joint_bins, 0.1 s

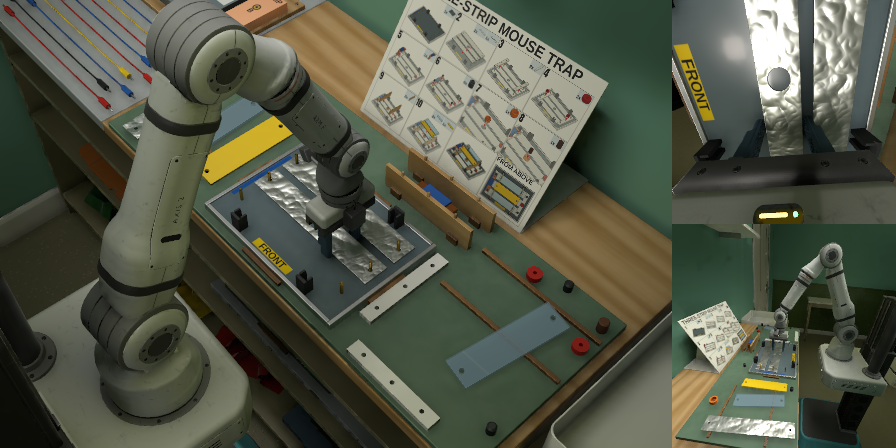R joints -4 20 131 0 29 -88, 442 23 39, 0 0 -100, 100 3 0, 53. Torso joints 486. Base. Camera -121 -663 1181, 39 49 -78, 77 -63 -1

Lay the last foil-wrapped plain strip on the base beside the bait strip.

122 124 126 128 134 141 158 128 128 128 128
